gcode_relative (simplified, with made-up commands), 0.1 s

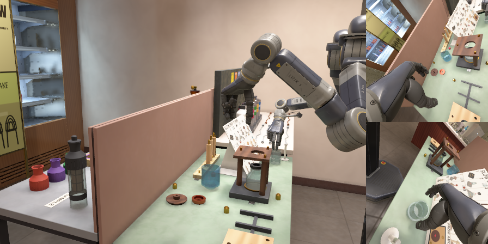R 325 -362 106, 0 0 -100, 17 99 0, 79, tips 15 0 125, 23 94 126, 6 94 125, -10 40 66, -22 39 59. L 419 369 388, 0 0 -100, -77 64 0, 74, tips 15 -2 124, 23 -91 125, 6 -91 125, -10 -41 66, -21 -39 59. Base. Camera 263 1254 559, 35 -91 -21, -93 -36 1

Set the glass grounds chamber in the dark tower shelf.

T1 G91 G1 X0.0 Y-0.5 Z-0.4 A0.0 B0.0 C0.0 S78.8
T2 G91 G1 X0.2 Y-0.4 Z-0.6 A0.0 B0.0 C0.0 S73.5
